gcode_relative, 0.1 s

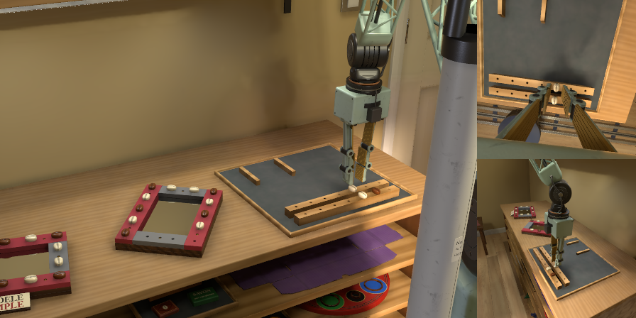R 777 -320 863, 1 1 -100, 2 -100 -1, 30. Camera -496 745 1681, 79 -44 -43, -48 -88 1

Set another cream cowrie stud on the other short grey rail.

G91 G1 X0.5 Y0.2 Z-1.2
